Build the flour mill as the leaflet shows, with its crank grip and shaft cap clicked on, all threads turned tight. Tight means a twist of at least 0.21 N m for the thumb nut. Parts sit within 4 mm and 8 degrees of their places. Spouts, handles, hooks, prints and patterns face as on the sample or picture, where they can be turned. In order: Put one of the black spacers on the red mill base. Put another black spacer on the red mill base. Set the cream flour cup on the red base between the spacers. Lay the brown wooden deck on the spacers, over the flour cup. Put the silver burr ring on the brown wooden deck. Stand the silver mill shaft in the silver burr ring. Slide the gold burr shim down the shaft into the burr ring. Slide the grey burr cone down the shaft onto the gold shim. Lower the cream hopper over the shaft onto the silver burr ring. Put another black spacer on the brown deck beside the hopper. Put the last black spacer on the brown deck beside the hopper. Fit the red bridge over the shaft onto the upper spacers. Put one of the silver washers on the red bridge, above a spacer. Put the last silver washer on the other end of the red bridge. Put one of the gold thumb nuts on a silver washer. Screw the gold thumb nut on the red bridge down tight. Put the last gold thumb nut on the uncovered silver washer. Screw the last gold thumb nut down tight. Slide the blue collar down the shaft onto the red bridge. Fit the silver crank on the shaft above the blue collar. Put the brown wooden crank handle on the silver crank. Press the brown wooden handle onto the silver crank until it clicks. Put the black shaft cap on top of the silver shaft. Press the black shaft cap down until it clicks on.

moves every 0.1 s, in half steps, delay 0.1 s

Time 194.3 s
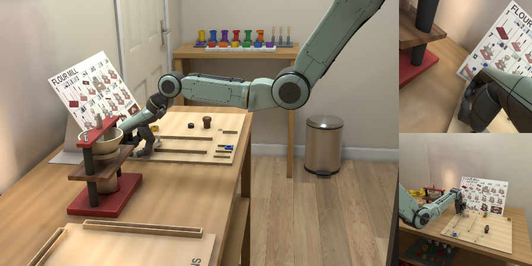C521 R446645575498600500402498518001t523540628i524569630m508553583r486548574e559586548

hold
R500500500m500500496r500501497
R500496500
R500488500m500501497r500501497
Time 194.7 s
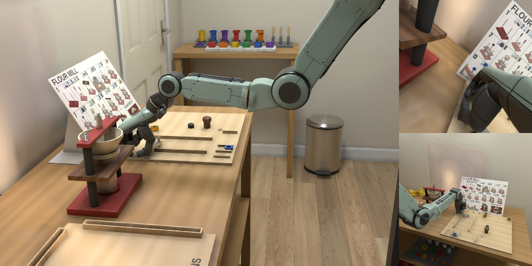C521 R446644575498600500402498518001t523540628i524569630m508553578r486550570e559586548

R500478500t500506498i501495498
R500466500t500504499i500497499m500501499r500502498
R500440500t500503499m500500501r500501500
R500416500m500500502r500500502
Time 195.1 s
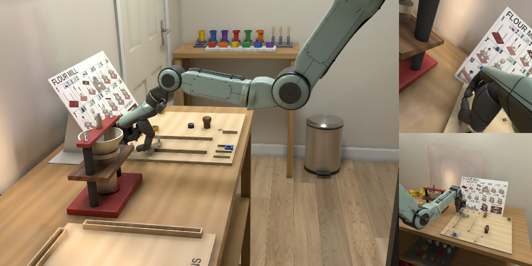C521 R446638575498600500402498518002t522541629i524569631m508554576r486551568e560586548

R500400500
R500392500t501504498i501496498
R498390496m500500499r500500499
R495392488t501505497i501495497
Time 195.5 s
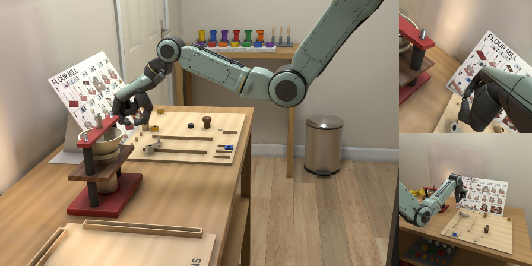C521 R446616575497600500402497518001t522541629i524569631m508554578r486551570e557584549

R494398470t501506497i501494497r500501498
R491406452m500500499
R488420431t500507497
R483436415
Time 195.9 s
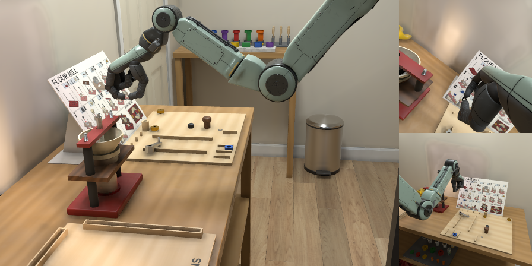C521 R444594567497600500402497518002t523541629i524569630m508554577r486552568e550580548

R480458401
R480472397
R482482395
R482484395
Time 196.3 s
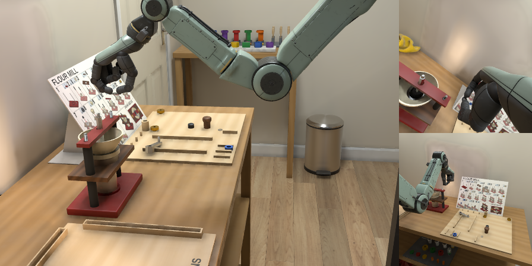C521 R440586545498600500402498518001t522541629i524569631m508554576r486552568e544576539

R482486395
R479486393
R479486393
R482486395
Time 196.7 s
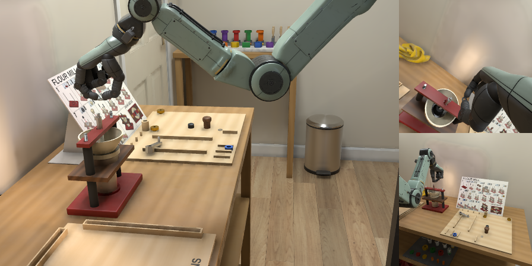C521 R436583521498600500402498518001t522541629i524569631m508554576r486552568e540573528

R482494403
R485506413t501506497
R490526436
R494544462
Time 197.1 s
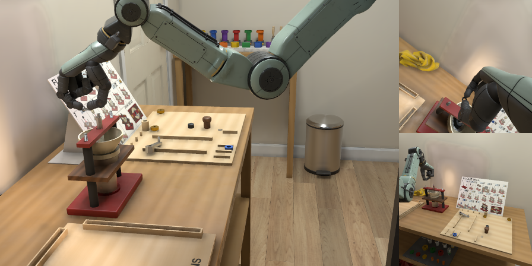C521 R432583501498600501402498518001t522541629i524569631m508554576r486552567e536568517

R497546484
R500536496m500501499
R500520500t501505498i501495498
Rt500503499i500497499m500500501
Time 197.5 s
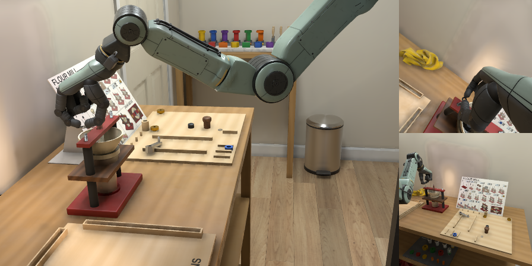C521 R431592497498600500402498518002t523541629i524569631m508554576r486552568e539570515

Rm500499502r500499502
Rm500499503
Rr500499502
hold
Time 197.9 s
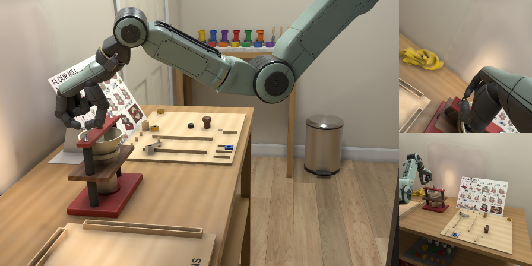C521 R431592497498600500402498518001t522541629i524569631m508553578r486551569e539570515

hold
hold
R502506500502500502500
R504514502502500504500
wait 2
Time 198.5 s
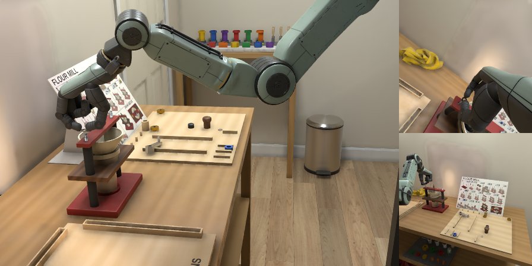C521 R431593497497600501402496518001t522541629i524569631m508553579r486551570e540572515

hold
hold
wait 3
R500504500
R500506500
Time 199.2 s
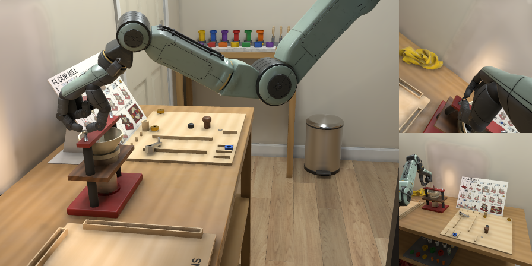C521 R431594497496600501402496518001t522541629i524569631m508553579r486551570e541572515

R502508500
R500510500
R500510500
R500506502
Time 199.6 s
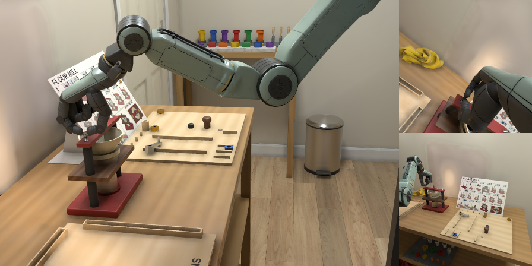C521 R431596497496600501402496518001t522541629i524569631m508553579r486551570e541572515

hold
hold
hold
R500504500
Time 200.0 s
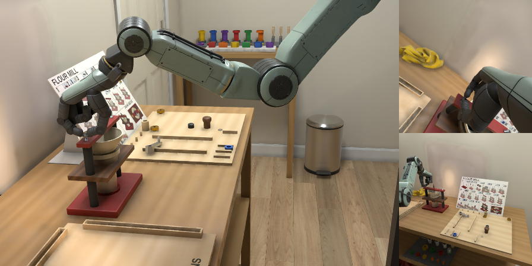C521 R431596498496600501402496518001t522541629i524569631m508553579r486551570e541573515

R500510500
R500512500
R500510500
hold
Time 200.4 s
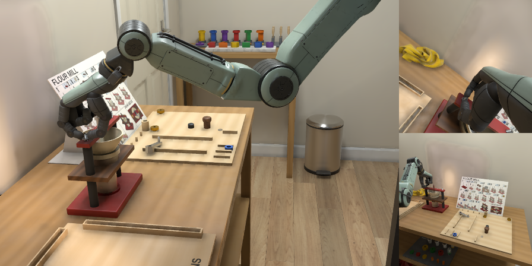C521 R431598498496600501402496518001t522540629i524569631m508553579r486551570e542573516

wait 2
R500500500t500501499i500499499
R500502500t500500499i500499500
Rt500499500i500501500
hold
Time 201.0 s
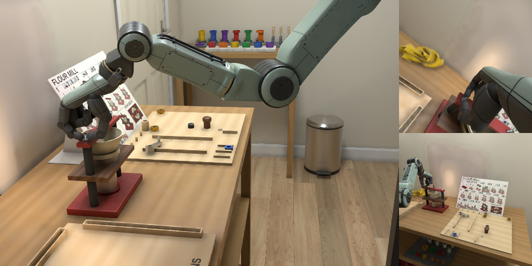C521 R431599498496600501402496518002t522540629i524568631m508553579r486551570e542573516

Rt500498500i500502500
Rt500496500i499506500m500499505r500499504
Rt500493501i499509500m500500507r500499506
Rt500494501i499508500m500500507r500499507
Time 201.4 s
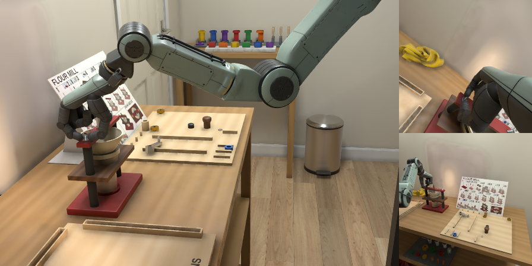C521 R431599498496600501402496518005t522538629i524571631m508553580r486550571e542573516

Rt500498500m500500506r500499505
Rr500499504
R502496500
R502482500
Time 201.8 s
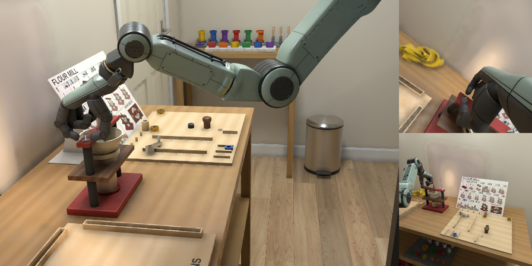C521 R431599498496600501402496518013t522534629i523579631m508552589r487549579e542573516

R502464502
R507436512500504500500
R516420525500510500500
R531440552500520500500
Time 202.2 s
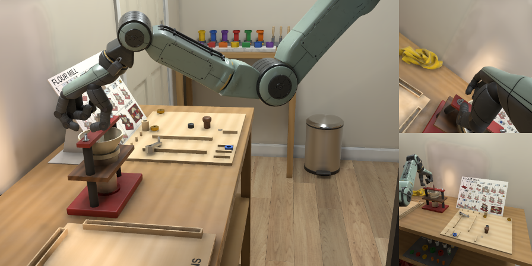C521 R432591499496600501402496519013t522534629i523579631m508552589r487548580e540572515

R549474577500530498500
R558504589500534498500
R558520591500536498500
R558528593500536498500
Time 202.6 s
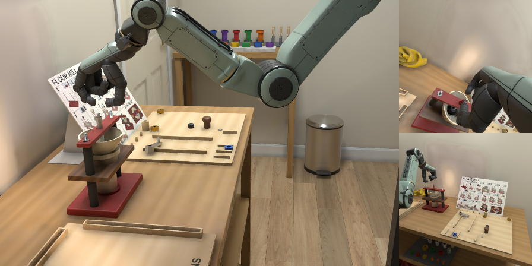C521 R441583513496600501408496538013t522534629i523579631m508552589r487548580e544575519

R558528591500536498500
R558528591502536498500
R558526591502534498500
R558528593500536498500
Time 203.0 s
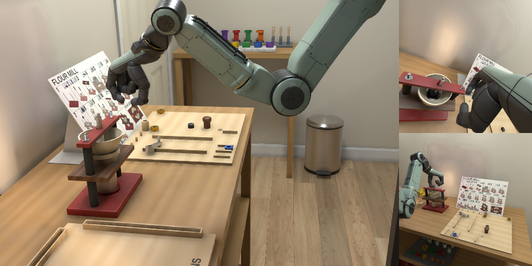C521 R454589533496600502421496562013t522534629i523579631m508552589r487548580e552583525

R558528593500536498500
R560528591502536498500
R558526591502536498500
R558528591500536498500
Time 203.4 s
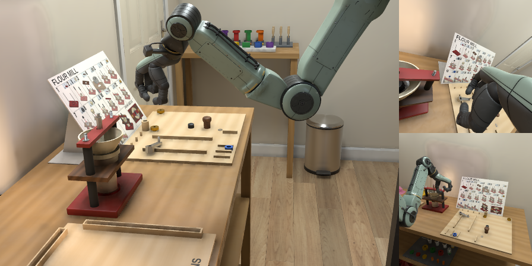C521 R467595553497600502440497580013t522534629i523579631m508552589r487548580e561588531

R558528593500536498500
R558526593502536498500
R558526591502536500500
R558526589502534500500
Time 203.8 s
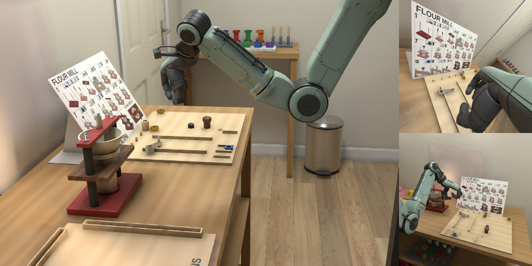C521 R480600573499600502464498593013t522534629i523579631m508552589r487548580e567591537

R558526589500534498500
R558526589500534498500
R558526591502536498500
R558526591502536500500
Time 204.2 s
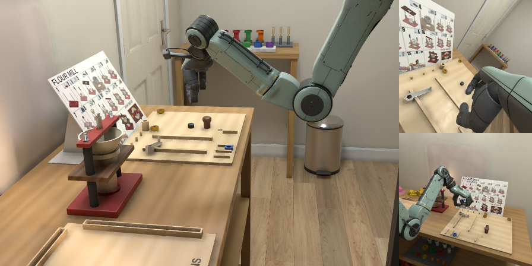C521 R493606592499600502489498599013t522534629i523579631m508552589r487548580e572592542

R556526589500534500500
R553530585500532498500
R549534577502530498500
R540544566502526500500
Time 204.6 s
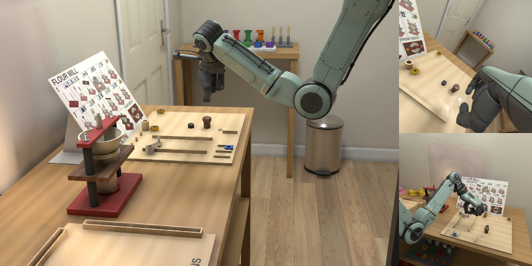C521 R505612612500600501516499599013t522534629i523579631m508552589r487548580e575593548

R533554552502522500500
R524560537502516500500
R516560525502510500500
R509560515
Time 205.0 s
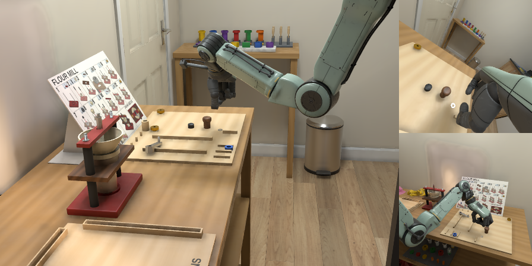C521 R513624624500600501532499595013t522534629i523579631m508552589r487548580e577593551

R504556508500502500500
R504548504500502500500
R502536502
R500520500
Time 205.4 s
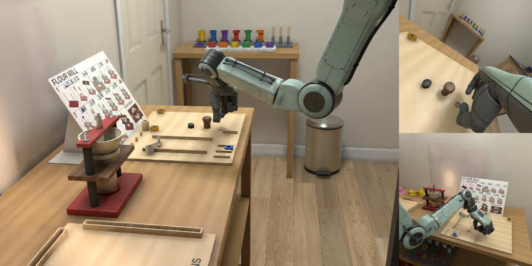C521 R514636626501600501535499594013t522534629i523579631m508552589r487548580e579593550

hold
hold
hold
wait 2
R500512500
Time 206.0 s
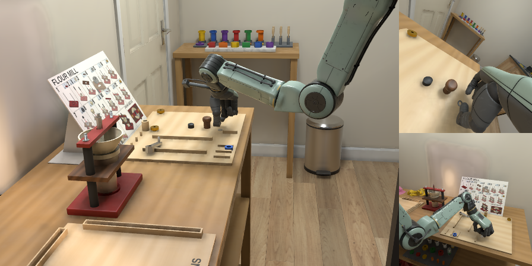C521 R514638626500600502535498594013t522534629i523579631m508552589r487548580e580594550

R500524500
R500528500
R500526500
R500514500
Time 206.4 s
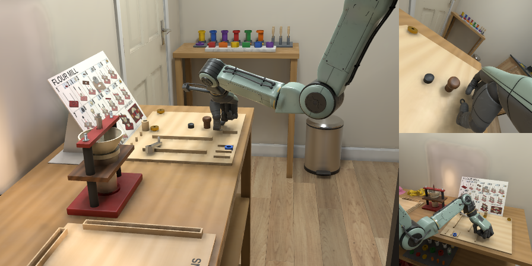C521 R514643626501600501535498594013t522534629i523579631m508552589r487548580e580594550

R500504498
hold
hold
Rt500502500i500498500
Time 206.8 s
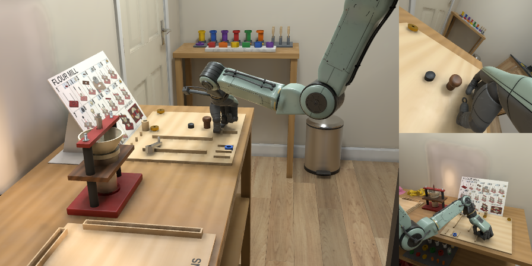C521 R514644626500600502535498594013t522534629i523579630m508552589r487548580e580594550

Rt500505500i501495500
hold
Ri500495500
Ri500495500
Rt500501500
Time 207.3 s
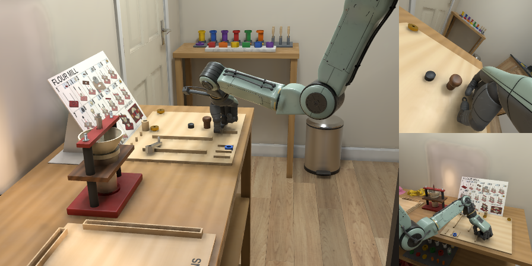C521 R514644626500600502535498594006t522538629i524574630m508552589r487548580e580594550

Rt500502500i501496501
Rt500503500i501496501
Rt500504500i500496500
Rt500500499i499500500
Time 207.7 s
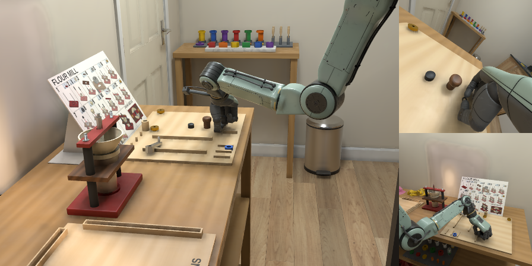C521 R514644626500600502535498594001t522540629i525569631m508552589r487548580e580594550

Rt500503498i500497498m500500499r500500499
Rt501505497i501495497m500500496r500500496
Rt501506497i501494497
Rm500500496r500500496
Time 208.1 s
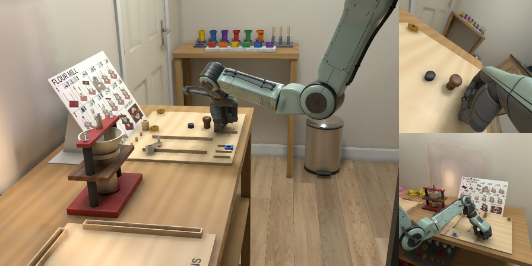C521 R514644626500600502535498594001t522541629i524568630m508553587r487548578e580594550

Rt501507497m500500496r500500497
Rm500500496r500500497
Rm500500496r500501497
hold
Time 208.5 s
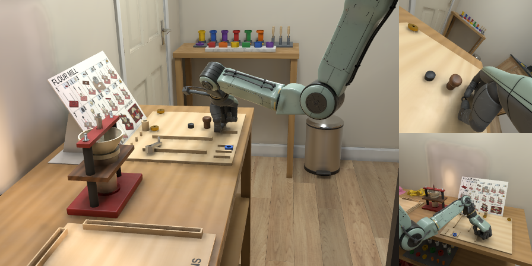C521 R514644626500600502535498594001t522541629i524568630m508553582r487548573e580594550

R500496502m500500496r500501497
R500488502
R500478500t500505498i501495498m500501497r500501497
R498468498t500503499i500497499m500501499
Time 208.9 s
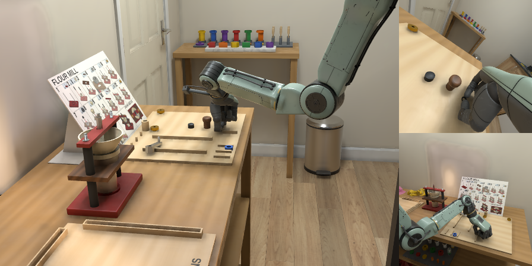C521 R514643626500600502535498594001t522541629i524568630m508553577r486550570e580594550

R491448489500496500500m500500501r500501500
R481432477500490500500m500500502
R459438454500482500500m500500502r500500502
R442452431500474500500t501504498i501496498r500500501
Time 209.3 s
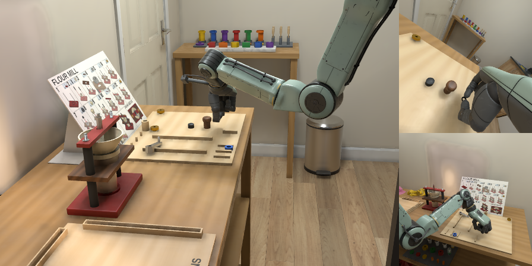C521 R512633624500600502532498595001t522541629i524568631m508553577r486551569e579594549

R435460422500470498500t501505498i501495498m500500499r500500499
R435462422500468500500r500501498
R435462424498468500500t500506497i501494497m500500498
R437462424498470500500t500507497
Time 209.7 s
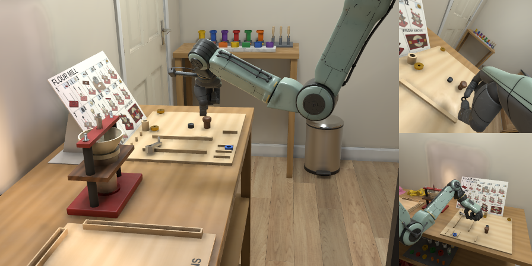C521 R499622608500600503510497599001t522541629i525568631m508553577r486551569e576593545

R435462424498470500500
R435462424498470500500t501508497i502493497m500501499
R435462424498470500500t501507497i501494497r500500499
R435460424498470502500t501506497
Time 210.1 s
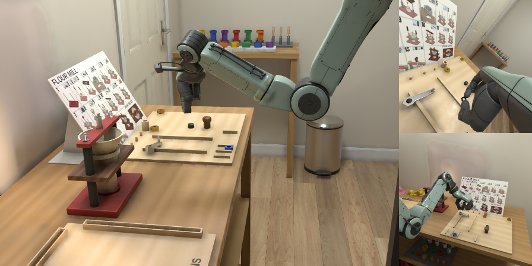C521 R484614591500600502487498599001t522541629i525568631m508554576r486552568e569591541

R437462424498468502500i501493496
R435460424500468500500t501507497
R435460424500470500500i502492496
R435462424498470500500t500505498i501494497
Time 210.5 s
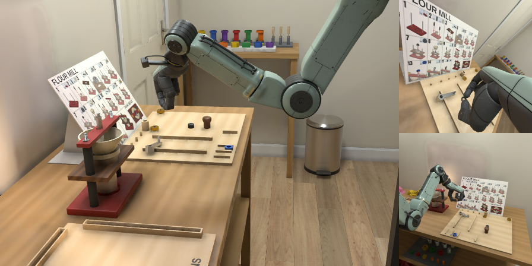C521 R470605574499600502464498593001t522541629i525568631m508554576r486552567e561588537

R435462424498470500500i500495497
R437460426498470502500i500495497
R437460424498468502500t501506497i501494497
R437462424500470502500t501507497
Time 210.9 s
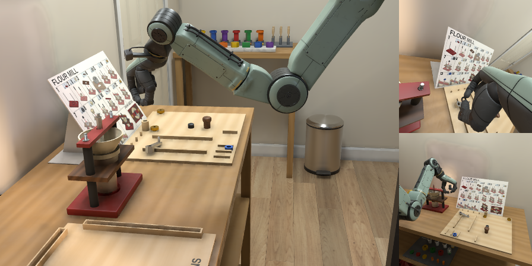C521 R455596557499600502443498582001t522541629i524568631m508554576r486552567e551582533

R437464426500470502500t501508496i502493496
R442472433498472500500
R463496456498482500500
R485520481498492502500
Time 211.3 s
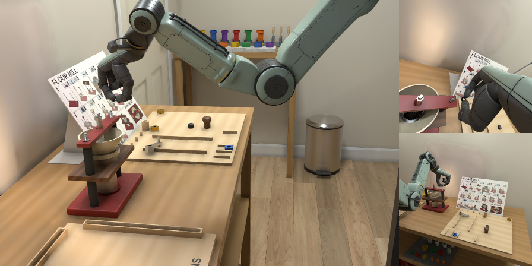C521 R441589540499600502426498567001t522541629i525568631m508554576r486552567e542575528

R498520496
R500506502
hold
hold
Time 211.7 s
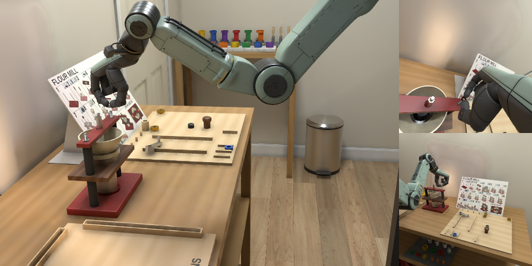C521 R439592538498600501424498564001t522541629i525568631m508554576r486552567e542575527

hold
hold
hold
R502508502502500500500
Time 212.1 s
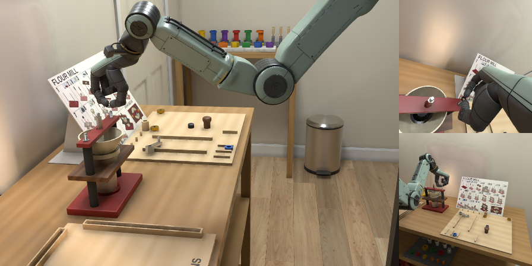C521 R439592538498600501424498565001t522541629i525568631m508554576r486552567e542575527

R502514504506500500500
R502510504
hold
hold
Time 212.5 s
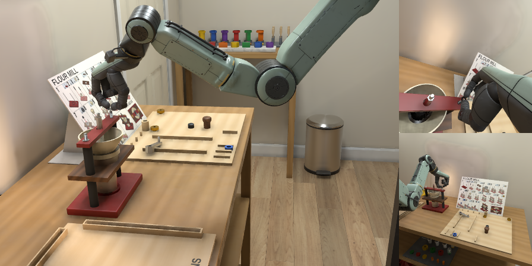C521 R440594538499600504424497565001t522541629i525568631m508554576r486552567e543576527

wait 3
R500504498500500498500
R500506498
R498508500
R500508500
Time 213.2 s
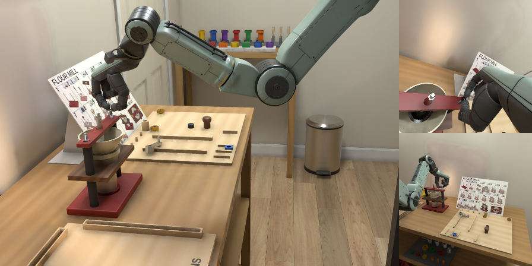C521 R440594538499600503424497565001t522541629i525568631m508554576r486552567e543576527

R500508500
R500508500
hold
hold
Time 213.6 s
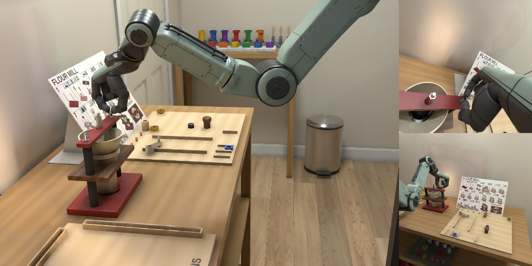C521 R439596538499600503424497565002t522541629i525568631m508554576r486552567e543576527

hold
R500504500
R500510500
R500512500
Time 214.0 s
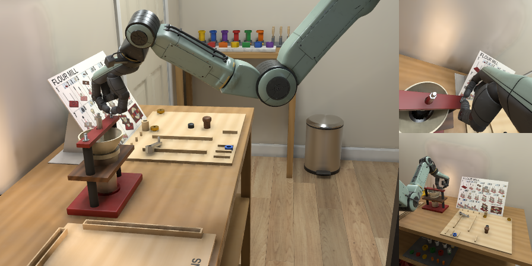C521 R439597538499600503424497565002t522541629i525568631m508554576r486552567e544576527

R500510500
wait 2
R500500500
hold
Rt501506497i500495497
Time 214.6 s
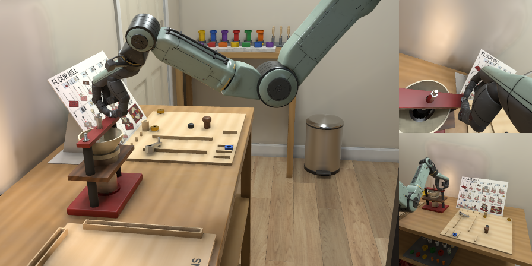C521 R439599538499600503424497565002t522541629i525568631m508554576r486552567e544577527

Rt501502499i500498499
R500500500t500499500i500501500
hold
Rt500498500i500502500
